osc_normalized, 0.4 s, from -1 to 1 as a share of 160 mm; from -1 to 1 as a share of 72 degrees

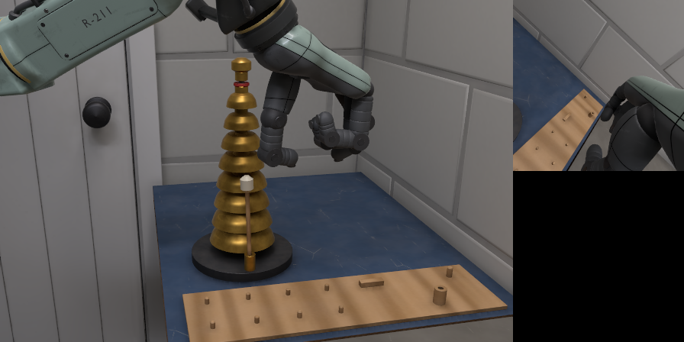R 636 -193 206, 0 0 -100, 99 11 0, 26, tips 22 25 129, 22 88 130, 8 53 89, -14 49 79. Base. Camera 411 -748 400, 26 91 -32, 96 -27 0

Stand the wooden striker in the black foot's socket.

done
